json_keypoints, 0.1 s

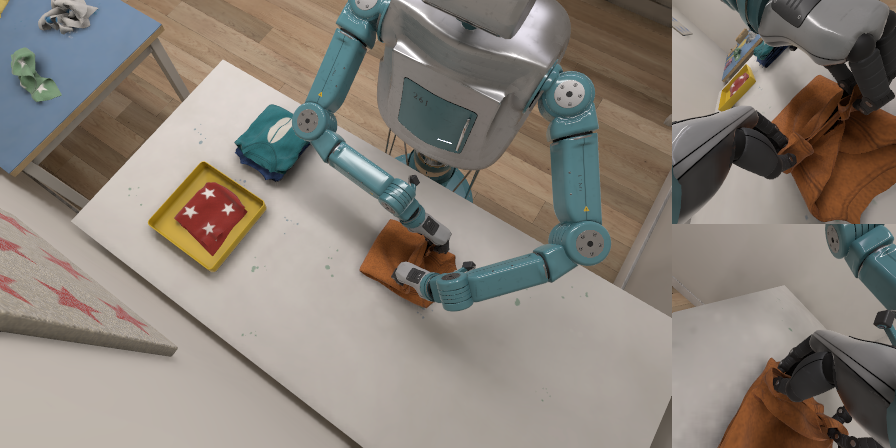R 365 165 65, 0 10 -99, -1 99 10, 0, tips 16 42 123, 20 56 125, 4 55 124. L 493 167 64, 0 5 -100, -2 100 5, 0, tips 16 -41 122, 20 -56 125, 4 -55 125. Base. Camera 779 194 1196, -26 -23 -94, -57 82 -5
{"right": {"points": [364.7, 152.7, 184.0, 364.7, 155.2, 63.6, 364.4, 175.1, 65.7], "thumb": [15.6, 41.6, 122.7], "index": [20.2, 56.0, 125.0], "middle": [3.9, 55.2, 124.2]}, "left": {"points": [493.2, 161.1, 184.2, 492.7, 177.4, 64.9, 493.1, 157.4, 63.8], "thumb": [16.1, -40.7, 122.5], "index": [20.1, -56.1, 124.9], "middle": [4.0, -55.3, 124.9]}, "base": [0.0, 0.0, 0.000]}

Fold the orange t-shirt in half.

{"right": {"points": [364.6, 156.5, 179.5, 364.8, 159.0, 59.1, 364.5, 178.9, 61.2], "thumb": [17.2, 54.8, 117.3], "index": [19.8, 43.7, 120.0], "middle": [4.3, 50.6, 122.2]}, "left": {"points": [492.9, 165.0, 179.6, 492.5, 181.4, 60.3, 492.8, 161.4, 59.3], "thumb": [17.5, -54.2, 117.3], "index": [20.6, -44.7, 120.6], "middle": [4.3, -50.3, 122.6]}, "base": [-0.2, 0.0, 0.000]}
